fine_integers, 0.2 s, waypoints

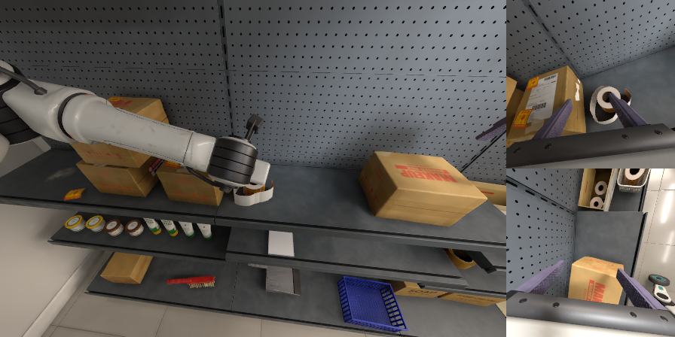R 552 -599 1106, 31 2 -95, -95 8 -31, 128. L 525 76 1041, 72 10 -69, -8 -97 -23, 90. Base. Head 5 41. Camera 154 7 1370, 75 6 -66, 8 -100 0
55164,-59900,110627,-19539,21105,-2903,12776,52479,7606,104084,-27208,2490,-11474,8981,0,0,0,804,7192

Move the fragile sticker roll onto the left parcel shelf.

55155,-59911,110542,-19538,21102,-2902,12776,51749,5553,102181,-27858,885,-12468,8981,-3,-1,0,723,7026
